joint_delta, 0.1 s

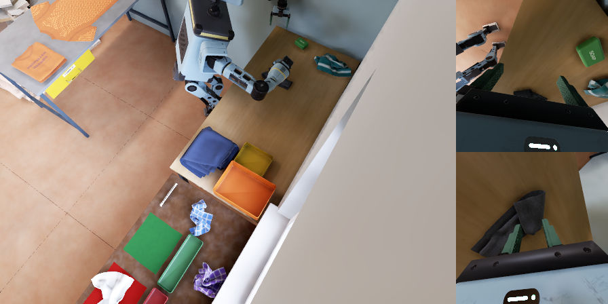R joints 99 51 -87 98 105 -73 19, 472 -197 86, -17 41 -89, -36 82 45, 41. L joints 112 30 -86 76 101 -87 -67, 574 149 180, -9 -23 -97, 93 -38 0, 110. Torso joints 437. Base. Camera -30 -1452 1725, 4 39 -92, 99 -17 -3

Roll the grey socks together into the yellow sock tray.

R542473462545433488573505 L499500500500500501500500
